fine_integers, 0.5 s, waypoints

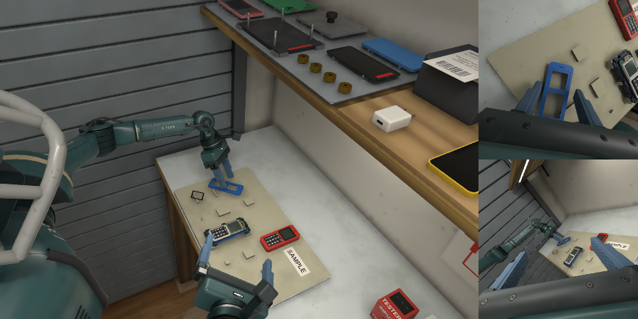R 401 2 278, 46 87 -19, 78 -49 -39, 110. L 533 423 46, 22 -42 -88, -64 -74 19, 56. Base. Camera 252 -339 832, 30 70 -65, 93 -37 2
40078,194,27801,-18109,-6367,-11630,11000,53334,42297,4554,26109,-9068,5027,5640,0,0,0

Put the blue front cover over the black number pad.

40083,195,27797,-18110,-6366,-11629,11000,53216,42174,3278,26124,-9064,5026,5640,-9,9,0
